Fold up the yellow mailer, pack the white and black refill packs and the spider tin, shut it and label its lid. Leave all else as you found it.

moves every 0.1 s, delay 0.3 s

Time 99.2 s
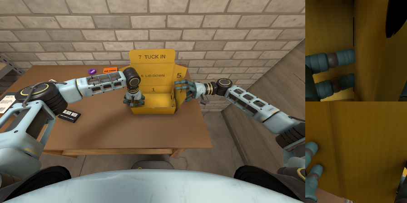C555 R537607340402521501479402500100t519441630i519557631m481557631r481440630e616580269 L475635340493600500400493500003t519513606i519494605m481493605r481513606e416567298 E500555

Lr500487489
Ri500496501m500496501r500508502
Rt500507501
Ri500495502
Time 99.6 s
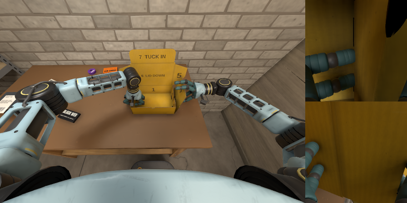C555 R537607340402521501479402500100t519442631i519558631m481558631r481442631e616580269 L475635340492600500400492500003t519513606i519494605m481493605r481513606e416567298 E500555

Rm500496501
Ri500496501m500496501r500506501
hold
Rt499503501r500505501
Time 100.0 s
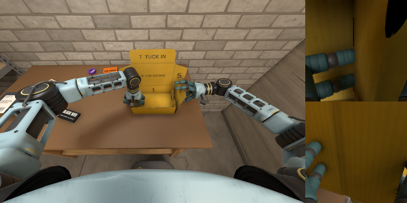C555 R537607340402521501479402500096t519445631i519557631m481557631r481444631e616580269 L475635340492600500400492500003t519513606i519494605m481493605r481513606e416567298 E500555

hold
Rt500502501r500504501
Rt500501500
Rt500497500i500502501m500502501r500499501
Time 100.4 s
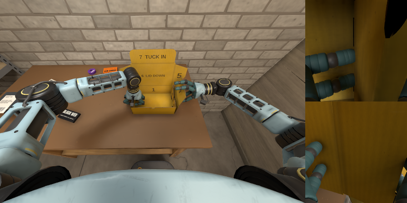C555 R536607340402521501479402500093t519446632i519555631m481555631r481446631e616580269 L475635340492600500400492500003t519513606i519494605m481493605r481513606e416567298 E500555

R497499498t500489500i500510501m500510501r500491501
R498497498t500488500i500512500m500512500r500489501
R498495498t500489499i500509499m500509499r500490499
R498494499t500496499i500503499m500503499r500494499
R498493499t500501499r500497498
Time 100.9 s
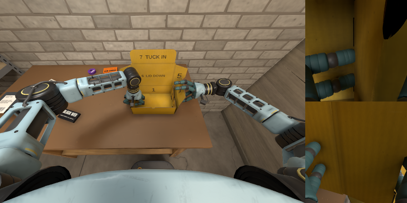C555 R536607340402521501479402500101t518441632i519559632m481559632r481443632e616580269 L475635340492600500400492500003t519513606i519494605m481493605r481513606e416567298 E500555

R497493499r500498499
R497494499
R497495499t500502501r500501500
R497496499
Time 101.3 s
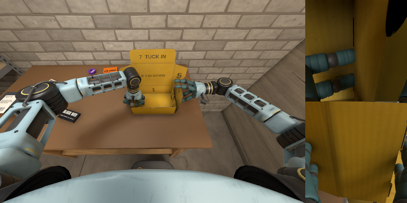C555 R536605339402521501479402500112t518432631i519567631m481566631r481432631e617579269 L475635340492600500400492500003t519513606i519493605m481493605r481513606e416567298 E500555

Rt501503502r500503501
hold
Rt501503501r500503501
R499500499t500503501r500503501
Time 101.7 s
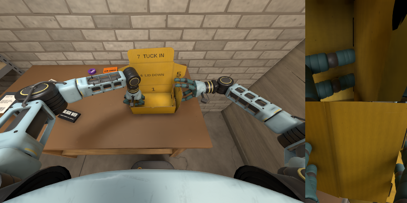C555 R536603339402521501479402500112t518432630i519566631m481566631r481431630e617579269 L475635340493600500400493500003t519513606i519493605m481493605r481513606e416567298 E500555

Rt500503501r500503501
R500500499500500503500r500503501
R504499499500500509500e494513497
R508500499500500515500e490522494 Lt500491492i500508496m500508496r500487488
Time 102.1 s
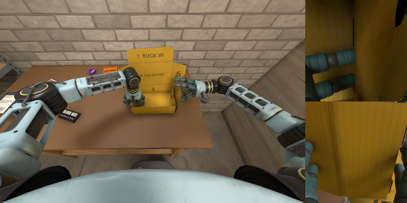C555 R536603339402521501479402500112t519434631i519566631m481566631r481433631e617579269 L475635340493600500400493500003t519513606i519494605m481493605r481513606e416567298 E500555

R510501499500501520500e486528493
R509504499500501519500e485528494 L500502499500500501500
R505507499t500501500r500502500e486523497 L500502499500500502500
R501510499500500506500e488517499 L500502499500501503500
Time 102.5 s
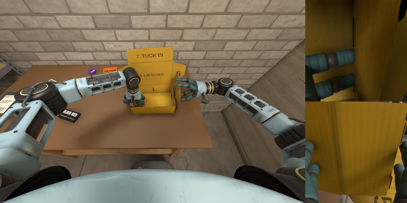C555 R537603339401513500487401500112t519435631i519566631m481566631r481434631e616582268 L475635340493600500400493500003t519513606i519494605m481493605r481513606e416567298 E500555

R499511499e490512500 L500501499500501504500
R498510499e492510500
L500501499500500502500
hold
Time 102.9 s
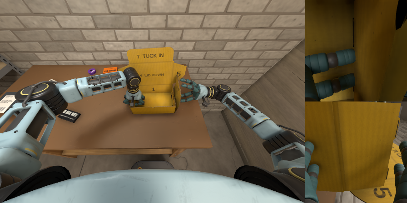C555 R540604339400497501503400500112t519435631i519566631m481566631r481434631e611589266 L475635340492600500400492500003t519513606i519493605m481493605r481513606e416567298 E500555

Rt499500500r500501501
hold
Rt500499500
R498500499t500503500i500496500m500496500r500505501
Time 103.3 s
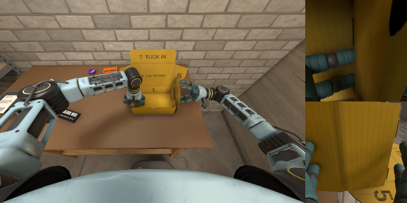C555 R540607339400497501503400500112t519435631i519566631m481566631r481435631e610592266 L475635340489599500401489501003t519513606i519493605m481493605r481513606e417567298 E500555

R498501499t500512500i500488500m500488500r500512500
R498502498r500512500
R498503498t500511500i500490500m500489500r500511500e494507499
R498503499t500512500i500490500m500490500r500511500e492509499
R498503499t500512497i500490500m500489500r500512499e492509499
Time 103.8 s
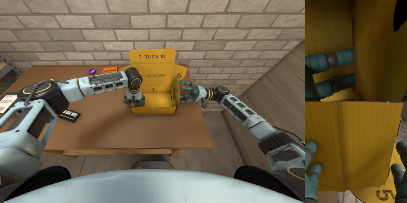C555 R540607339400497501503400500102t518441631i519559632m481559632r481440631e610592266 L475635340489599500401489501003t519513606i519493605m481493605r481513606e417567299 E500555

R498502499t500512491i500490496m500490494r500512494e493507500
R498502499500500500500t500515485i500490490m500490489r500513488e494506500
R498502499500500499500t500506491i500486484m500489486r500509491e495505500
R497502499500500497500t500505493i500495491m500495491r500508492e497503500
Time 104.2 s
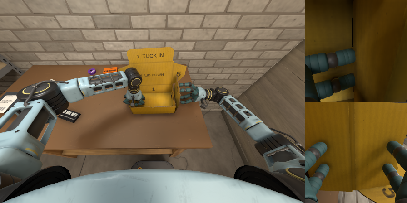C555 R539609339400497501503400500076t518456629i519548632m481547631r481451630e608594265 L475635340490599501401490501003t519513606i519493605m481493605r481513606e417567298 E500555

R497501499500500496500t500503497i500495493m500494493r500508493
R497502499500500494500t500503499i500498500m500497500r500505499
R496502499500500492500t500510497i500485496m500485496r500515496
R495502499500500489500t500515493i500477491m500478492r500522492
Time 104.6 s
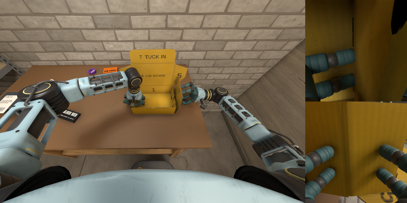C555 R539610339400499501501400500053t518466617i519536619m481536619r481462620e607596265 L475635340489599500401489501003t519513606i519493605m481493605r481513606e417567298 E500555

R493501499500500486500t500511495i500483493m500484493r500517493
R492500499500500483500t500492502i500509500m500509500r500492500
R491500499500500481500r500483503
R489501500500500479500i500516503
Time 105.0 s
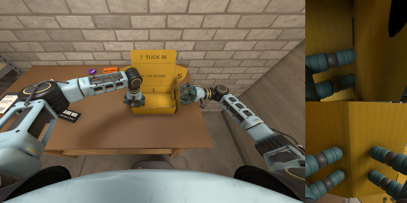C555 R538611339400509501491400500024t518479612i519519614m481519613r481480614e608594265 L475635340489599501401489501003t519513606i519493605m481493605r481513606e417567299 E500555

R488502499500500478500i500511501r500494501
R487503499500500477500i500506501m500503501
R488505499500500477500i500502501
R489508500500500476500e500484518
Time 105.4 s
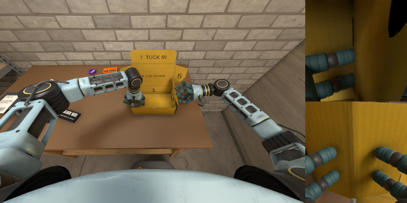C555 R535612339405531501469405501046t518469615i519531615m481530615r481468615e611589266 L475635340489599501401489501003t519513606i519493605m481493605r481513606e417567299 E500555

R490511499500500476500i500501500
R491512499500500476500 L500501499
R493512499500500477500
R494510499500500477500
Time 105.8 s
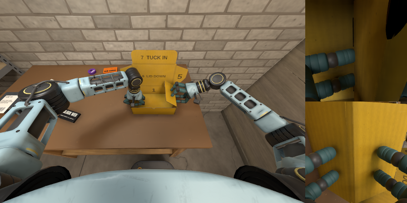C555 R531614339417556501444417501048t518468615i519533616m481532615r481468616e613584271 L475635340489599501401489501003t519513606i519493605m481493605r481513606e418567299 E500555

R495509499500500476500
R495508499499500476500i500501500
R496507499499500476500
R497507499500499477500
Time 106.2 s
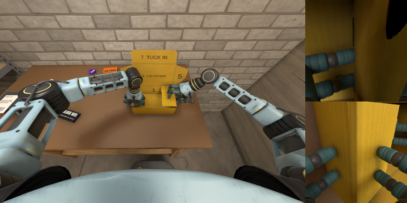C555 R530619339435576501424435501047t518468615i519532616m481532615r481468616e611580277 L475635340489599501401489501003t519513606i519493605m481493605r481513606e418567299 E500555

R497507499500499478500
R498507500500500480500
R498505500500500483500
R499504500500500488500
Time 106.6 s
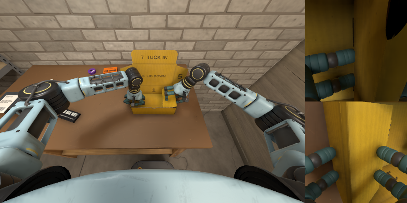C555 R529621339459591500409459501047t518468615i519532616m481532615r481468616e606578284 L475635340489599501401489501003t519513606i519493605m481493605r481513606e418567299 E500555

hold
R500501499
hold
hold
